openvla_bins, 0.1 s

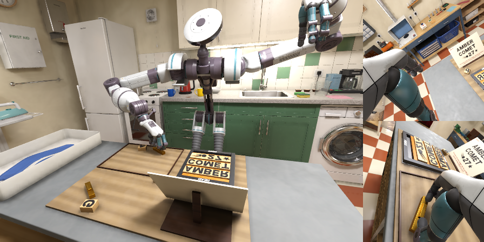R -131 154 938, 5 95 32, 69 20 -69, 27, tips 24 25 133, 25 91 135, 8 55 93. L 440 -283 586, 5 95 32, 31 -32 89, 119, tips 21 14 152, 30 -130 154, 6 -130 154. Base. Camera 1288, -5 -95 -32

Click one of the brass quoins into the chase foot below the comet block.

128 129 128 128 128 128 33 128 131 128 128 125 128 128 128 128 128 128 128 128 128 128 255 128 128 128 128 128 128 128 128 128 128 128 128
